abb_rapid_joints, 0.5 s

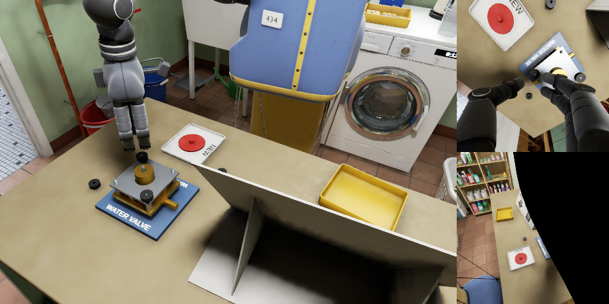R joints 125 39 -116 117 -76 22 126, 675 -200 140, 0 -1 -100, 78 62 0, 31, tips 0 -27 176, 15 26 178, -15 26 178. Torso joints 581. Camera 1090 161 552, -71 -25 -66, -36 93 3
MoveAbsJ [125.5,38.8,-116.0,117.1,-76.0,22.2,126.2], vmax, fine, tool0;
g_MoveTo 31.2;
Set_thumb [0.0,-27.4,176.2];
Set_index [15.2,26.3,178.3];
Set_middle [-15.2,26.4,177.8];
Set_torso [580.9];

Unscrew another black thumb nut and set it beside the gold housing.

MoveAbsJ [126.3,38.2,-118.7,117.6,-73.1,22.5,129.9], vmax, fine, tool0;
g_MoveTo 31.9;
Set_thumb [0.0,-27.8,176.1];
Set_index [15.2,26.4,178.2];
Set_middle [-15.2,26.5,177.7];
